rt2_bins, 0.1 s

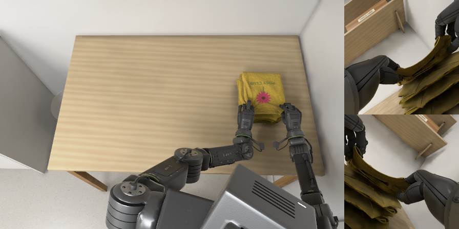R 644 -194 880, 76 32 -56, 55 14 83, 2, tips 14 35 104, 20 50 107, 3 50 107, -11 40 102, -23 41 91. L 607 -63 880, 83 0 -56, -55 -11 -83, 0, tips 5 -47 101, 19 -49 107, 4 -66 105, -10 -48 101, -24 -53 92. Base. Camera 48 77 1952, 38 15 -91, 28 -96 -4

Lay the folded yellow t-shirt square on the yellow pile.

0 128 128 128 128 128 128 255 126 110 134 129 142 131 128 138 130 128 135 128 128 137 128 128 128 129 128 128 128 255 126 148 135 129 113 132 128 126 129 128 122 128 128 123 128 128 128 128
